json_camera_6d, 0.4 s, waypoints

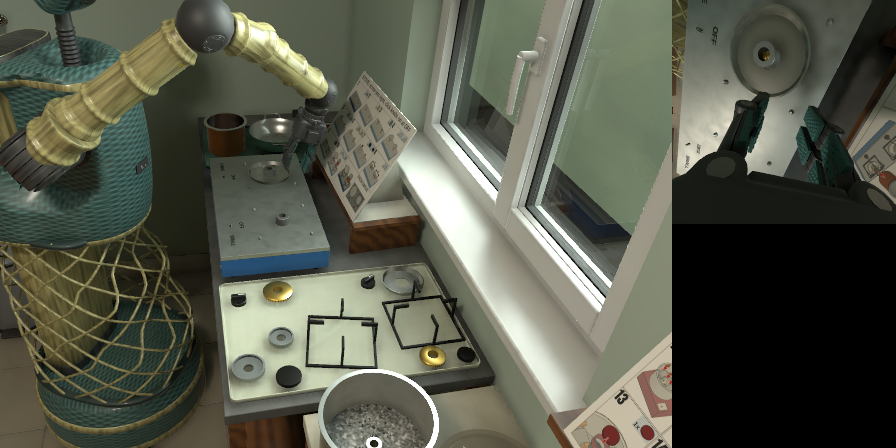R -118 -182 1739, -34 79 52, 90 11 42, 48. Base. Camera 1006, 5 -82 -57
{"arm": {"position": [-0.118, -0.182, 1.739], "rotation": [-0.275, -0.608, 0.744, 0.899, 0.112, 0.424], "gripper": 0.048}, "base": [0.000, 0.000, 0.000]}

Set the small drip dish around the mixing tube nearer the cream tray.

{"arm": {"position": [-0.069, -0.086, 1.638], "rotation": [-0.419, -0.592, 0.688, 0.874, -0.057, 0.483], "gripper": 0.048}, "base": [0.000, 0.000, 0.000]}
